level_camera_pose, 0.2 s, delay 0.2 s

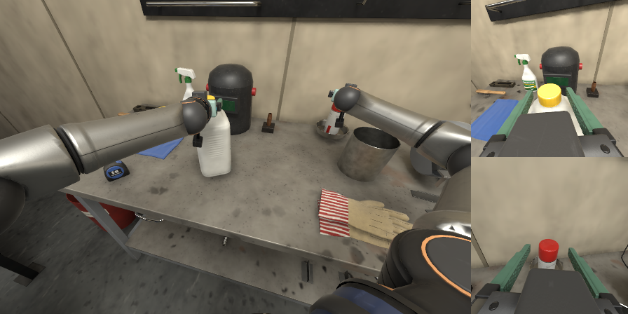R 421 258 671, 48 27 83, 87 0 -50, 79. L -88 229 544, 1 26 97, 100 0 -1, 68. Camera 1390, 0 64 76, 100 0 0
R605564418548527583587500450079 L478557386501526597600500499068

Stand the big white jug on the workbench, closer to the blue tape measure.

L478557386501526597600500499028
